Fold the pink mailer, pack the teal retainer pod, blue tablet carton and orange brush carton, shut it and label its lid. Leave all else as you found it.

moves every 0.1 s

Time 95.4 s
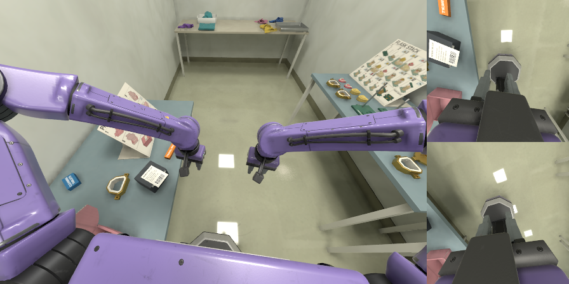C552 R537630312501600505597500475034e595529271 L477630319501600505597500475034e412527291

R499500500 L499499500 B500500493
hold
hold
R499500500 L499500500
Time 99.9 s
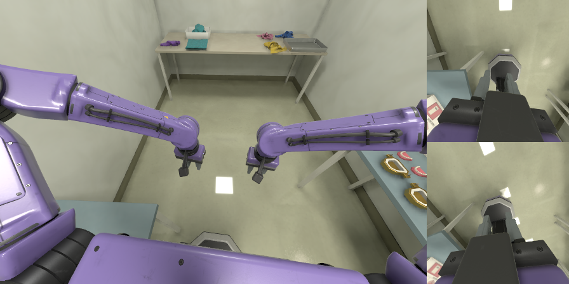C552 R537630312502600505597500475034e595529267 L477630319501600505597500475034e411527287

B579500500
B578500501
B576500501
B575500501
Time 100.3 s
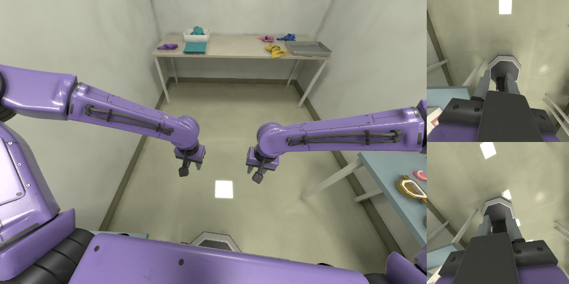C552 R537630312502600505597500475034e595529267 L477630319501600505597500475034e411527288

B573500501
B571500501
B569500501
B567500500
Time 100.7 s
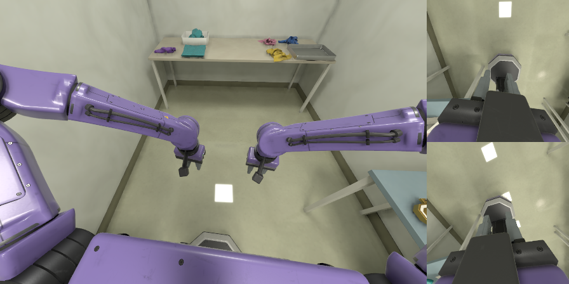C552 R537630312502600505597500475034e595529267 L477630319501600505597500475034e411527288

B564500500
B561500500
B558500501
B555500501
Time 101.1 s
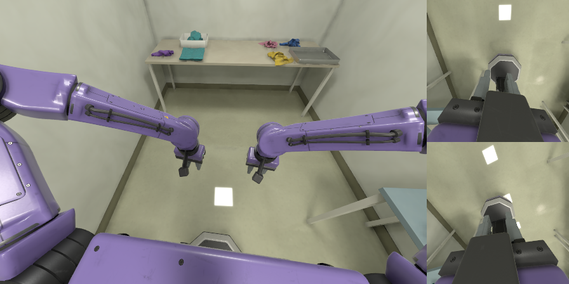C552 R537630312502600505597500475034e595529268 L477630319501600505597500475034e411527289

B552500501
B550500500
B547500500
B543500500
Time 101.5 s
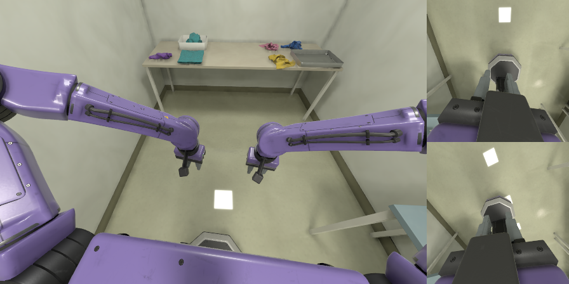C552 R537630312502600505597500475034e595529268 L477630319501600505597500475034e412527289

B539500500
B535500500
B532500500
B528500501
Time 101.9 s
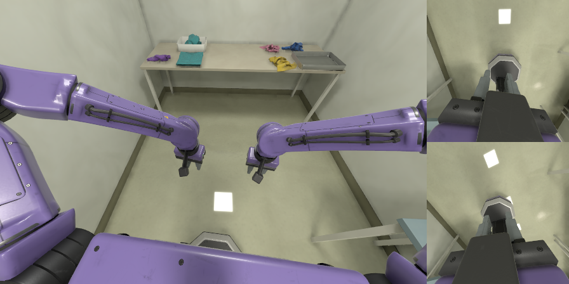C552 R537630312502600505597500475034e595529269 L477630319501600505597500475034e412527290

B525500501
B521500500
B517500500
B512500500
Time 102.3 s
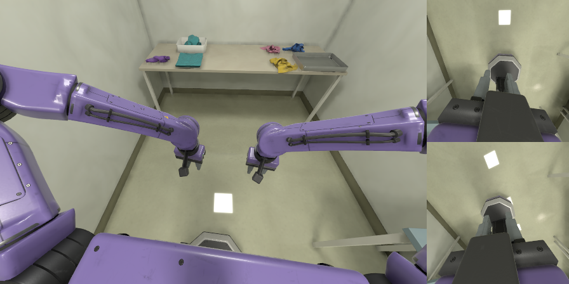C552 R537630312502600505597500475034e595529270 L477630319501600505597500475034e412527290

B508500500
B505500500
hold
B501500503
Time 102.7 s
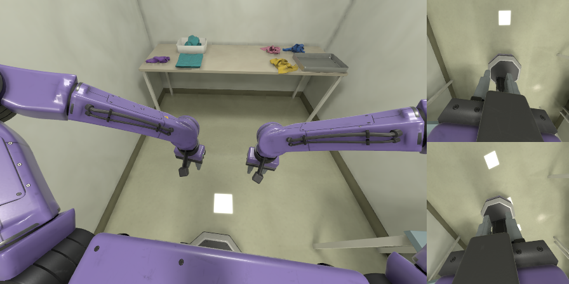C552 R537630312502600505597500475034e595529271 L477630319501600505597500475034e412527292

B502500507
B504500512
B505500517
R500500501 B506500521
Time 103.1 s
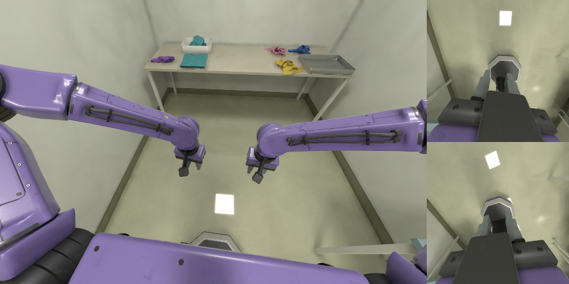C552 R537630312501600505597500475034e595529270 L477630319501600505597500475034e412527292

B507500525
B509500529
B510500533
B512501537
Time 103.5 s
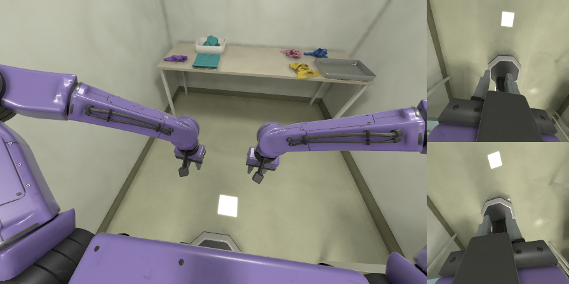C552 R537630312502600505597500475034e596529269 L477630319501600505597500475034e413527292

R499500501 B513501541
L499500500 B514501544
B514501547
B516501551
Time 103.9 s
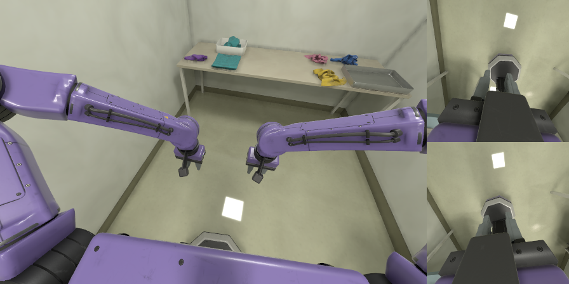C552 R537630312502600505597500475034e596529268 L477630319501600505597500475034e413527292

B517501555
B518501559
B519501562
R499500500 B521501565
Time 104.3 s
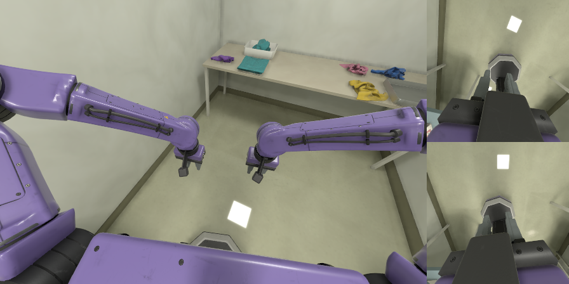C552 R537630312501600505597500475034e596529268 L477630319501600505597500475034e413527292

R499500500 L499500500 B521501568
B522502571
B523502574
B524502576
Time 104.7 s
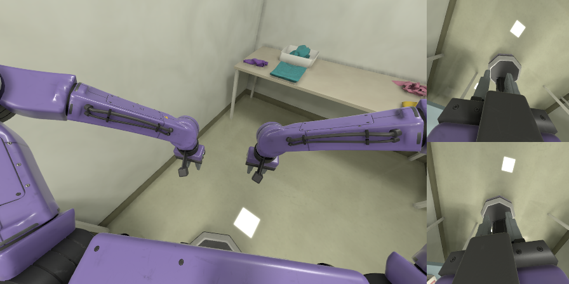C552 R537630312501600505597500475034e596529267 L477630319501600505597500475034e413527293

B524502578
B525502580
B526502582
B526502585
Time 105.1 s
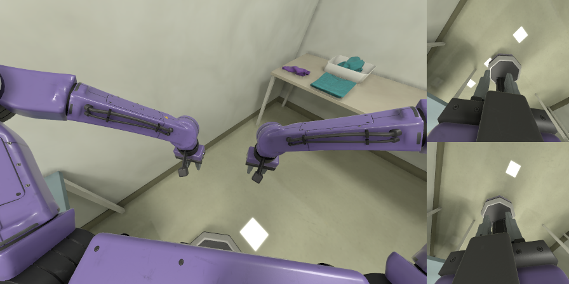C552 R537630312501600505597500475034e596529267 L477630319501600505597500475034e413527293

R499500500 L499500500 B527503587
B527503589
B528503589
B528503589
